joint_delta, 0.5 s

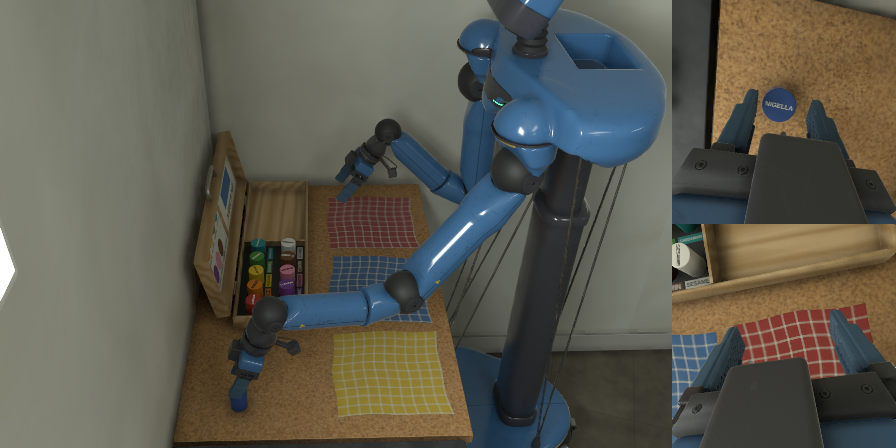R joints 9 -10 143 5 -99 -7, 436 -251 959, 57 0 -82, 0 -100 0, 94. L joints 22 39 68 8 -86 -21, 693 427 900, 37 -1 -93, -1 -100 0, 54. Torso joints 650. Base. Camera 513 1513 2154, -3 -80 -60, -100 3 1

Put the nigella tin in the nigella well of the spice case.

L502496448500557490500 B500500500
